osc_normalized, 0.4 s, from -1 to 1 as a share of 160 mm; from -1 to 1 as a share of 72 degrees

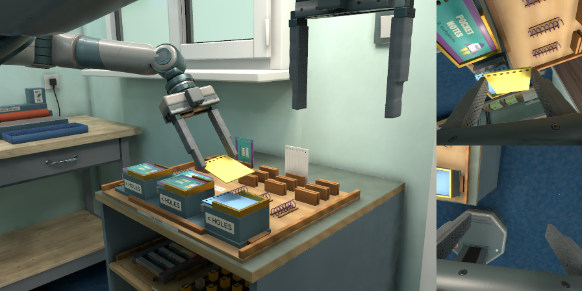R 529 -233 290, 0 0 -100, 0 -100 0, 128. L 600 101 141, 1 -59 -80, 98 -16 13, 74. Base. Camera 42 -500 360, 67 71 -23, 72 -69 -3

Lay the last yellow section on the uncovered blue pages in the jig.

[0.000, 0.000, 0.000, 0.000, 0.000, 0.000, -1.00, -0.128, -0.138, -0.122, -0.050, 0.052, 0.057, -0.12, 0.000, 0.000, 0.000]
